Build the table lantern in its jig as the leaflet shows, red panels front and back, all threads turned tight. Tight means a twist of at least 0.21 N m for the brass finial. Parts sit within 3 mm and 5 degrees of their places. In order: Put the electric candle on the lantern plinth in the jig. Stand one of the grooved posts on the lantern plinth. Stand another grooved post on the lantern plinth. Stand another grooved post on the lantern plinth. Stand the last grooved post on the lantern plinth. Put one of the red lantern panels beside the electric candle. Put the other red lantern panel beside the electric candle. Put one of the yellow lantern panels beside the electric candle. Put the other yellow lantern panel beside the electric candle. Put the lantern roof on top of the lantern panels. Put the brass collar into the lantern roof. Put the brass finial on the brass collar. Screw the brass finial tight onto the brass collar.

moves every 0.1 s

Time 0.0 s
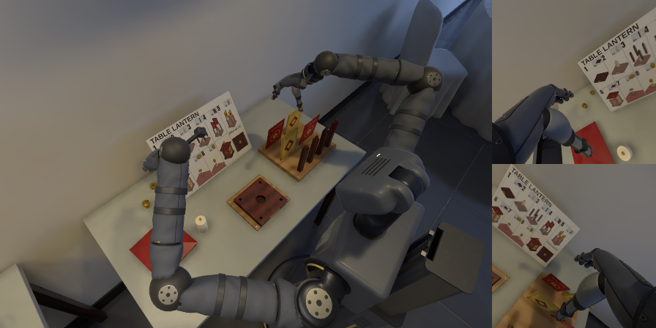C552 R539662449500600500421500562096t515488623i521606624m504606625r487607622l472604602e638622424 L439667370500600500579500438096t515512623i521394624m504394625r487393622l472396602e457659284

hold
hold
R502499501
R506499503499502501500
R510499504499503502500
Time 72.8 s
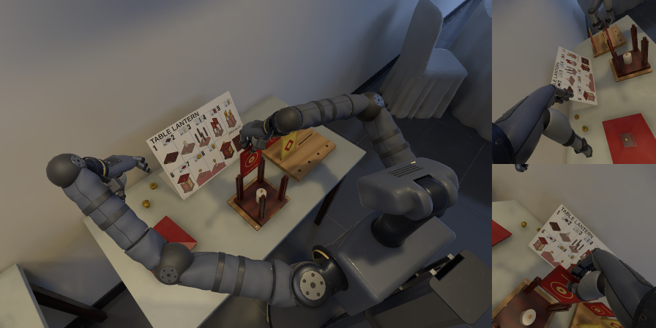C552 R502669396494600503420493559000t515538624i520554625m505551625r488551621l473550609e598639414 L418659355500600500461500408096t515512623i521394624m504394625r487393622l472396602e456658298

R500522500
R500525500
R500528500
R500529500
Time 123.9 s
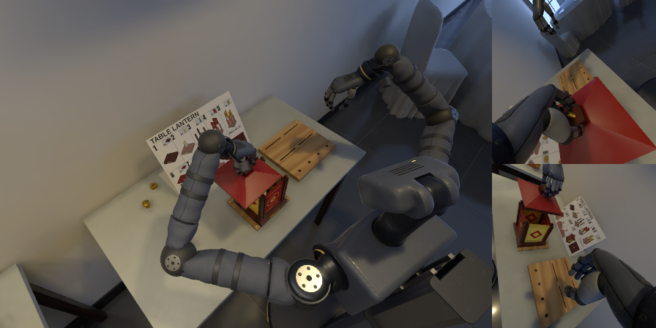C552 R584660439500600500400500505020t515530624i521564626m504565625r488565621l473567609e669657421 L499674380500600499430500429032t515476624i520430626m504429626r488437622l472434609e456672308

L541500521500501500500
L527504514
L513507507
hold
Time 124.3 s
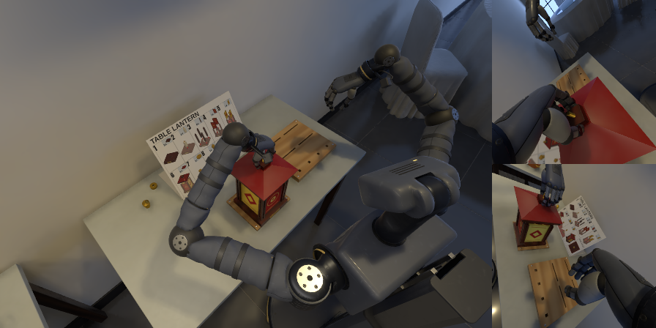C552 R584660440500600500400500505020t515530624i521564626m504565625r488565621l473567609e669657421 L514676388500600499429500430032t515476624i520430626m504429626r488437622l472434609e459672318

L500500499
L500499499501500500500
hold
hold
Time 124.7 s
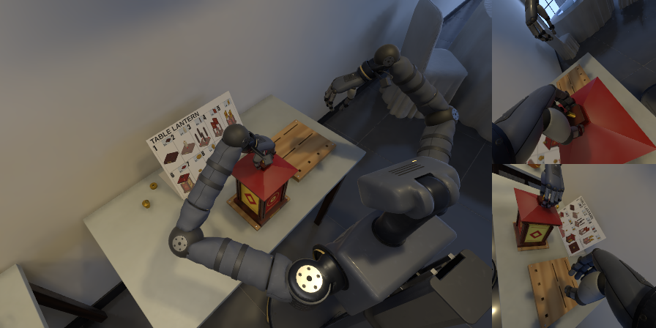C552 R584660439500600500400500505020t515530624i521564626m504565625r488565621l473567609e669657421 L514676388500600500429500430032t515476624i520430626m504429626r488437622l472434609e459672318

hold
L500501499500500499500
L500503499
L500503500
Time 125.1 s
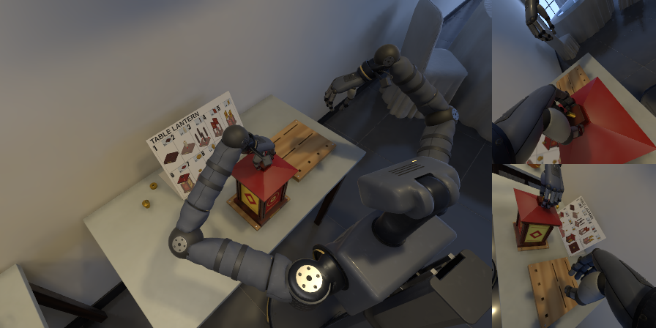C552 R584660439500600500400500505020t515530624i521564626m504565625r488565621l473567609e669657421 L514677387501600500429501430032t515476624i520430626m504429626r488437622l472434609e459673317

L500503500
L500504499
L500504499
L500504500
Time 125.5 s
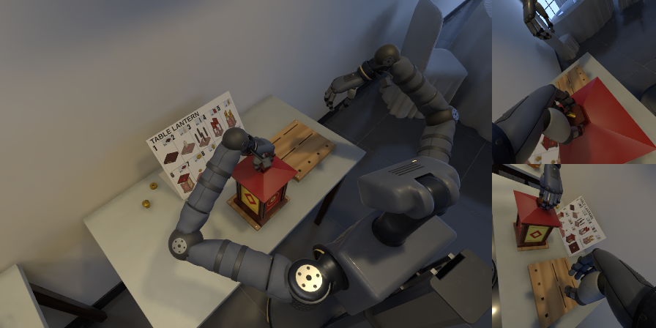C552 R584660439500600500400500505020t515530624i521564626m504565625r488565621l473567609e669657421 L514679387501600500429501430032t515476624i520430626m504429626r488437622l472434609e458674316

L500504500
L500504500
L500503499
L500503499
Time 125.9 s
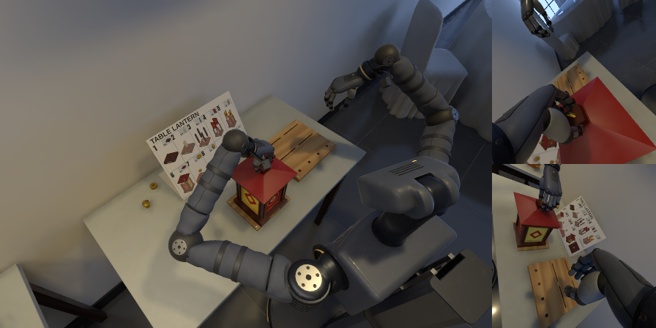C552 R584660439500600500400500505020t515530624i521564626m504565625r488565621l473567609e669657421 L514682388501600500429501430032t515476624i520430626m504429626r488437622l472434609e458675316

L500503499
L501504500
L501503500
L500502500
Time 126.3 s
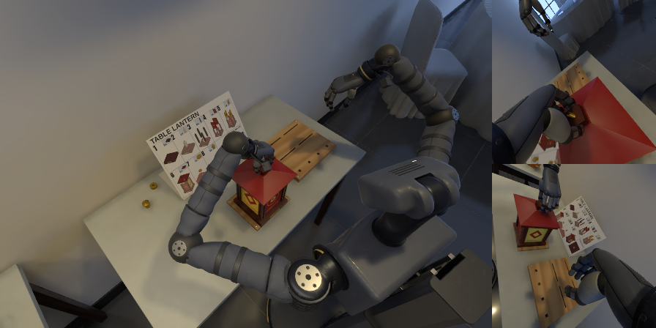C552 R584660439500600500400500505020t515530624i521564626m504565625r488565621l473567609e669657421 L514683387501600501429501430032t515477624i520430626m504429626r488437622l472434609e458676315

hold
L500499500
hold
hold
hold
